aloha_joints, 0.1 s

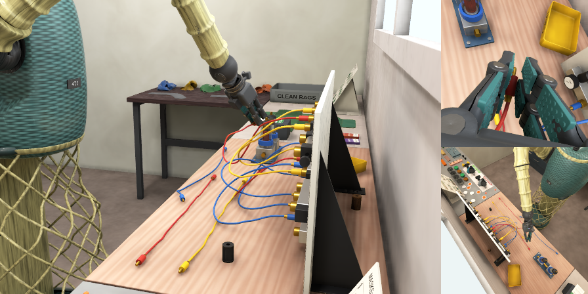R joints 126 -7 42 104 28 8 -68, 686 311 219, 31 60 -74, 89 -46 0, 13. Torso joints 711. Camera 1089 -1113 527, -34 90 -27, 94 35 0
[2.205, -0.118, 0.738, 1.809, 0.481, 0.135, -1.189, 0.12, 0.711]

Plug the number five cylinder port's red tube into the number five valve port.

[2.222, -0.164, 0.714, 1.795, 0.641, 0.220, -1.184, 0.00, 0.712]
